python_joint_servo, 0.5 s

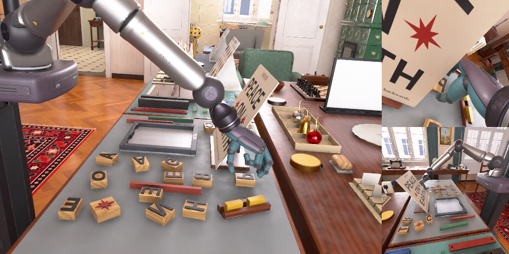R joints 37 69 32 71 -48 14 12, 708 -171 40, 0 0 -100, 100 -2 0, 59, tips 15 10 124, 24 83 126, 6 84 125, -10 40 66, -21 39 60. Torso joints 728. Base. Camera 579 -901 434, -3 93 -36, 100 5 5
arm.servo_j([0.647, 1.203, 0.553, 1.235, -0.841, 0.241, 0.203])
arm.gripper.move(0.059)
arm.move_thumb(0.015, 0.010, 0.124)
arm.move_index(0.024, 0.083, 0.126)
arm.move_middle(0.006, 0.084, 0.125)
arm.move_ring(-0.010, 0.040, 0.066)
arm.move_little(-0.021, 0.039, 0.060)
torso.move(0.728)
base.move(0.000, 0.000, 0.000)

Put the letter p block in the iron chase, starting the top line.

arm.servo_j([0.636, 1.227, 0.531, 1.225, -0.844, 0.216, 0.209])
arm.gripper.move(0.034)
arm.move_thumb(0.015, 0.018, 0.123)
arm.move_index(0.024, 0.076, 0.125)
arm.move_middle(0.006, 0.077, 0.125)
arm.move_little(-0.021, 0.039, 0.059)
